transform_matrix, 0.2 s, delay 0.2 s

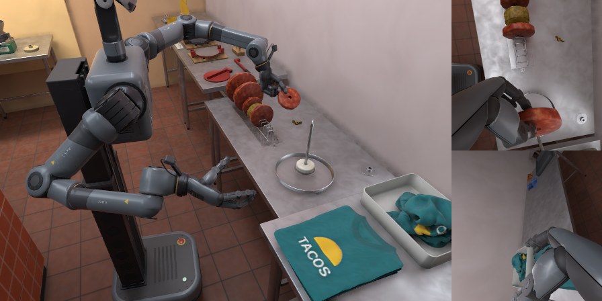R 360 -426 1200, 92 39 8, 38 -82 -42, 96, tips 17 -13 122, 29 106 123, 6 107 125, -18 107 121. L 681 132 1133, 63 -62 -46, 23 -41 88, 6, tips 16 -30 123, 25 -61 125, 6 -44 63, -14 -43 56. Base. Camera 225 -1040 1775, 13 78 -61, 98 -18 -2
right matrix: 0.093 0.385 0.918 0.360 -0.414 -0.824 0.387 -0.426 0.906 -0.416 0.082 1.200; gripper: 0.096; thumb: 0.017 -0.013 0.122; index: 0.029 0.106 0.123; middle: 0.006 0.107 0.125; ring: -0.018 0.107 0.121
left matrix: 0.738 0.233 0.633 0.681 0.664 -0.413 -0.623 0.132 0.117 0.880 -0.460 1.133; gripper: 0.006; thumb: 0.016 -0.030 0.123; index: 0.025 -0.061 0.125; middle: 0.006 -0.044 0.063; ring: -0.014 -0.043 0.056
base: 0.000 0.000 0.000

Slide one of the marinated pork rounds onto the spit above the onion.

right matrix: 0.092 0.385 0.918 0.360 -0.414 -0.824 0.387 -0.426 0.906 -0.416 0.083 1.200
left matrix: 0.734 0.186 0.653 0.693 0.677 -0.126 -0.725 0.081 -0.053 0.974 -0.219 1.152; gripper: 0.000; thumb: 0.021 -0.046 0.118; index: 0.024 -0.044 0.118; middle: 0.006 -0.045 0.063; ring: -0.013 -0.043 0.056
